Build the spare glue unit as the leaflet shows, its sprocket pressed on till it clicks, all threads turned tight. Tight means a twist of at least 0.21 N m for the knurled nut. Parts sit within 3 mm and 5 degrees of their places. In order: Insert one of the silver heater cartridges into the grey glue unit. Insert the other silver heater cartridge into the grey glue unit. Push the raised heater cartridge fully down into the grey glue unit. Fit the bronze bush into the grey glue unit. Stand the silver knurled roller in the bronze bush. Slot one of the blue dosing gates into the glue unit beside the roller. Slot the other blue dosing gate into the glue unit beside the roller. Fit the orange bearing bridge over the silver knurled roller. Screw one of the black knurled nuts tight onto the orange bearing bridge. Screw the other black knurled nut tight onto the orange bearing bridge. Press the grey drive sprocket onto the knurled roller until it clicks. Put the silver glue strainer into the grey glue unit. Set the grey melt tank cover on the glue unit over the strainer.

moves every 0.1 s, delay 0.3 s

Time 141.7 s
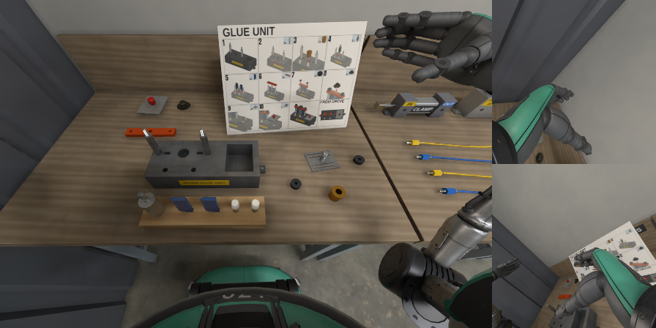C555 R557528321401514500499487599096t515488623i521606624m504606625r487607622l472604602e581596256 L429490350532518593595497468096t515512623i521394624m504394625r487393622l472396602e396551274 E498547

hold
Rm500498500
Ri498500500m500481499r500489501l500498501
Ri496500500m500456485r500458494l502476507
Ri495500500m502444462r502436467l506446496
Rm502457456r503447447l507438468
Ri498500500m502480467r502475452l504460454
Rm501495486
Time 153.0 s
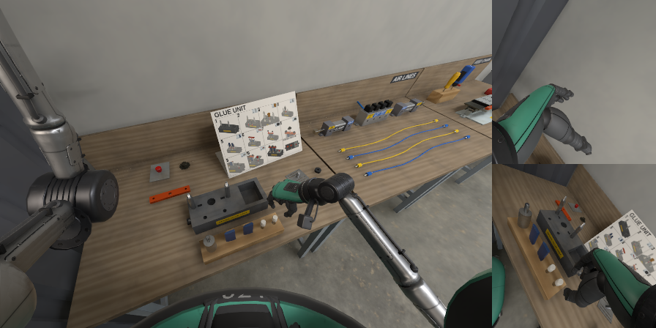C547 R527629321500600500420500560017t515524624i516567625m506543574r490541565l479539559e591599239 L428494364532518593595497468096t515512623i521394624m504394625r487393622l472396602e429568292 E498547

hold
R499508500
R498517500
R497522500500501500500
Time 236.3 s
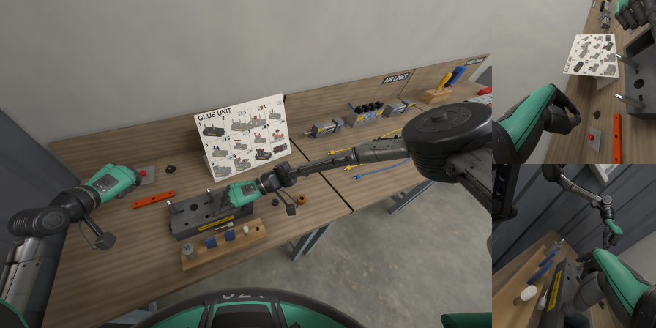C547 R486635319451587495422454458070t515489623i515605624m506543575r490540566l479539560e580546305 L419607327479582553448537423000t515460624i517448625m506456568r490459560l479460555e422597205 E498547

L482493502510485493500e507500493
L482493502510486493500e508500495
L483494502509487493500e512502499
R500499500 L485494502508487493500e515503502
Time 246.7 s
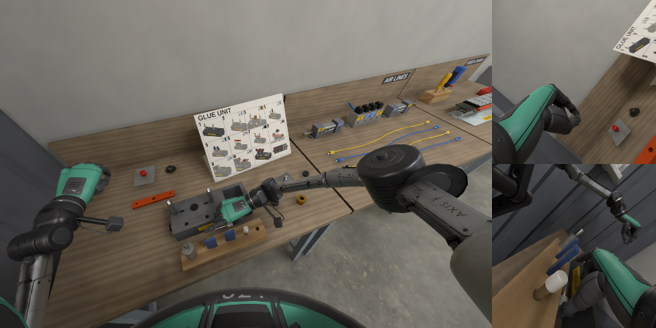C547 R479654316450586492425453454071t515488623i515605624m506543575r490540566l479539560e568564302 L402601329471571564497567425000t515460624i517448625m506456568r490459560l479460555e438600201 E498547

R495500497
R494500498
R494500498
R495500498
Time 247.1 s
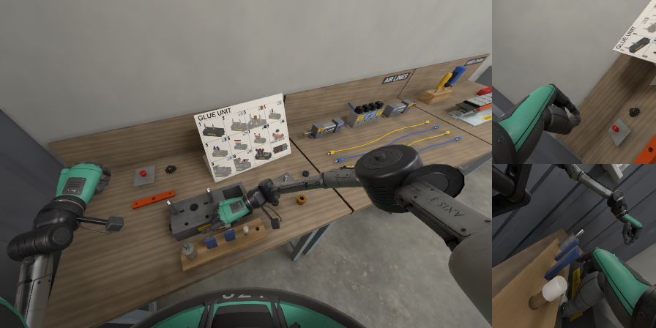C547 R477654315450586492425453454071t515488623i515605624m506543575r490540566l479539560e567564302 L402601329471571564497567425000t515460624i517448625m506456568r490459560l479460555e438600201 E498547

R495500498
R495499498
R495499498
R495500497
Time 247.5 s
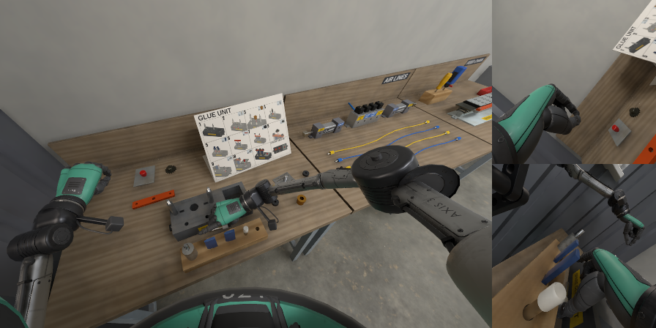C547 R475654314450586492425453454071t515488623i515605624m506543575r490540566l479539560e566564302 L402601329471571564497567425000t515460624i517448625m506456568r490459560l479460555e438600201 E498547

R495500497
R494500498
R494499498e499504498
R495499498e500504498
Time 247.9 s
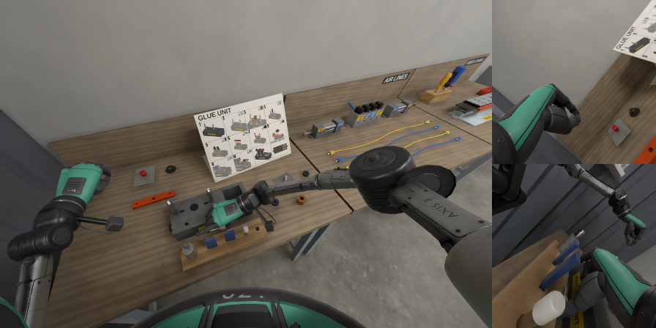C547 R473654313450586492425453454071t515488623i515605624m506543575r490540566l479539560e565565302 L402601329471571564497567425000t515460624i517448625m506456568r490459560l479460555e438600201 E498547

R496500498e499503499
R495500497e498503499
R495500498e498503499
R495500498e498503499
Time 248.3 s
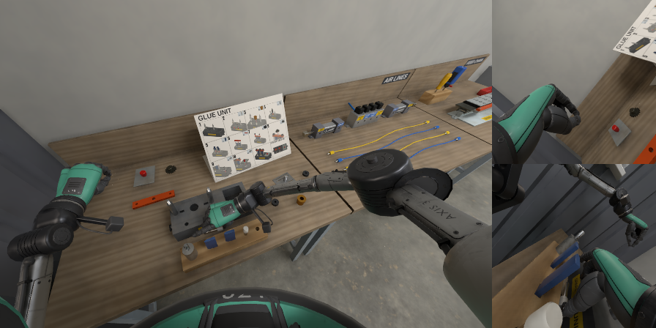C547 R470654312450586492425453454071t515488623i515605624m506543575r490540566l479539560e564566301 L402601329471571564497567425000t515460624i517448625m506456568r490459560l479460555e438600201 E498547

R495500498e498503499
R494499498e498502499
R494499498e498502499
R495500497e498502499
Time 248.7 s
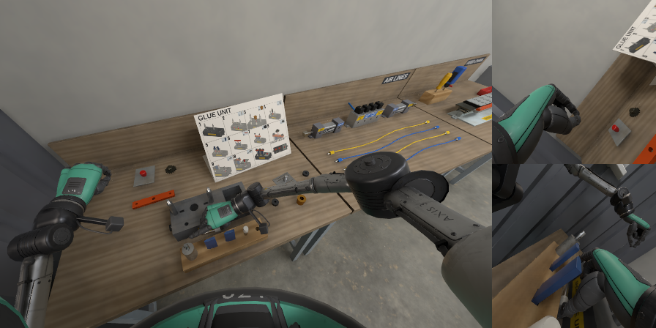C547 R468654311450586492425453454071t515488623i515605624m506543575r490540566l479539560e563567301 L402601329471571564497567425000t515460624i517448625m506456568r490459560l479460555e438600201 E498547

R495500497e498502499
R495500497
R495500498
R495499498
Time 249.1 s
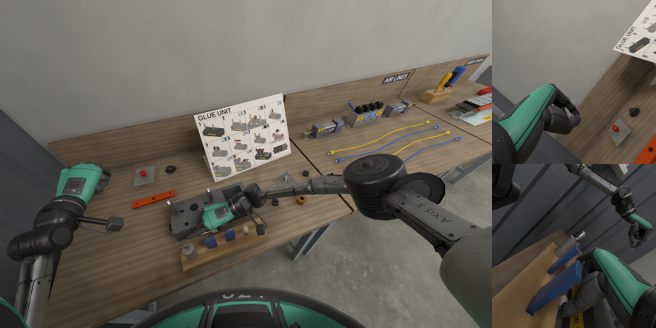C547 R466654310450586492425453454071t515488623i515605624m506543575r490540566l479539560e563568301 L402601329471571564497567425000t515460624i517448625m506456568r490459560l479460555e438600201 E498547

R495500498
R494500498
R494500498
R495499498
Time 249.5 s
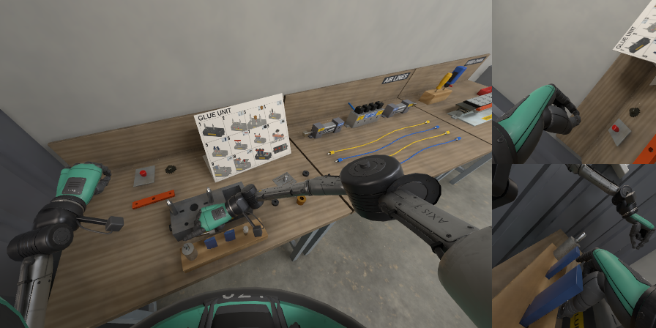C547 R463653309450586492425453454071t515488623i515605624m506543575r490540566l479539560e561569300 L402601329471571564497567425000t515460624i517448625m506456568r490459560l479460555e438600201 E498547

R495499498
R495500498
R495500498
R495500498
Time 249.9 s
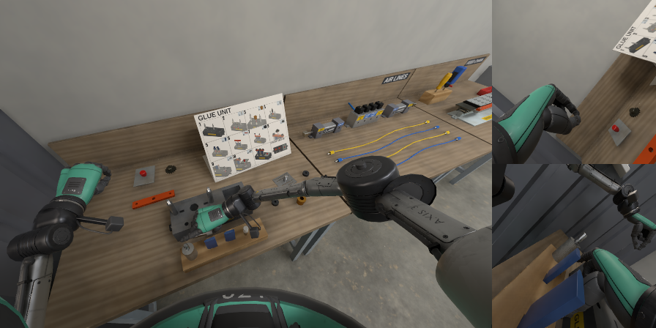C547 R461654308450586492425453454071t515488623i515605624m506543575r490540566l479539560e560569300 L402601329471571564497567425000t515460624i517448625m506456568r490459560l479460555e438600201 E498547

R495500498
R495500498
R494499498
R494499497
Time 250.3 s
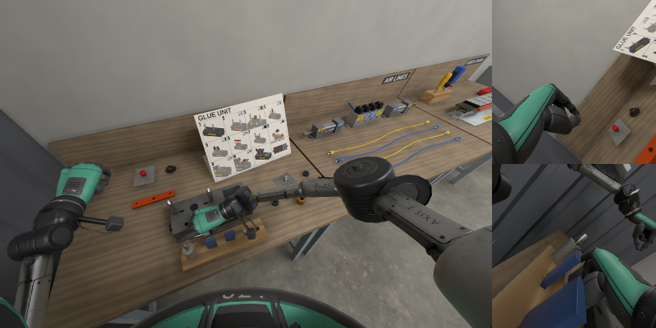C547 R459654307450586492425453454071t515488623i515605624m506543575r490540566l479539560e558570300 L402601329471571564497567425000t515460624i517448625m506456568r490459560l479460555e438600201 E498547

R495500497
R495500497
R495500498
R495500498
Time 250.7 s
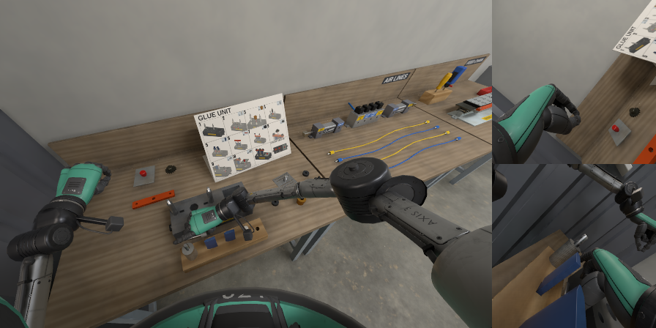C547 R456654306450586492425453454071t515488623i515605624m506543575r490540566l479539560e557570300 L402601329471571564497567425000t515460624i517448625m506456568r490459560l479460555e438600201 E498547

R495500498
R495499498
R495499498
R495500498
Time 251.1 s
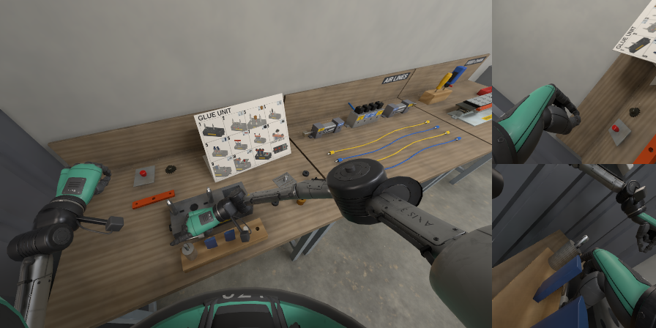C547 R454654305450586492425453454071t515488623i515605624m506543575r490540566l479539560e555570300 L402601329471571564497567425000t515460624i517448625m506456568r490459560l479460555e438600201 E498547

R495500498
R494500497
R494500497
R495500498
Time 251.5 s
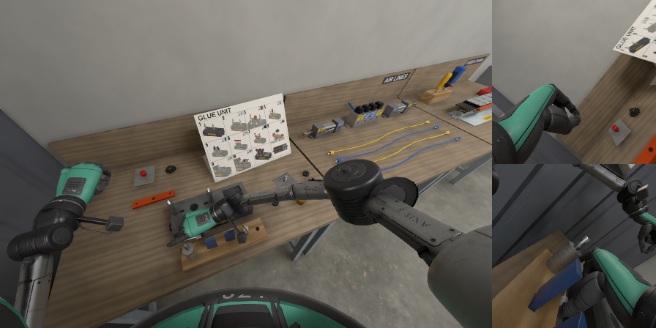C547 R452654304450586492425453454071t515488623i515605624m506543575r490540566l479539560e553570299 L402601329471571564497567425000t515460624i517448625m506456568r490459560l479460555e438600201 E498547

R495499498
R495499498
R495500498
R495500498
